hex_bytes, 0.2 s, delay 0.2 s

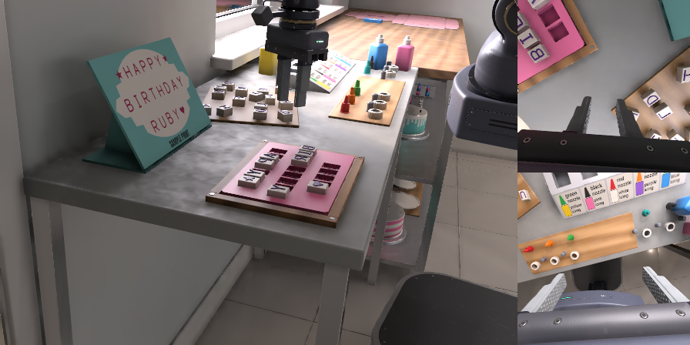R 327 52 1337, 0 100 0, 48 0 88, 110. L 74 250 948, 0 100 0, -63 0 78, 35. Camera 322, 2 39 92, 100 -6 0

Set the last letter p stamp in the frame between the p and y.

8018058018008008000007968DC8C38167FB8D9AEE
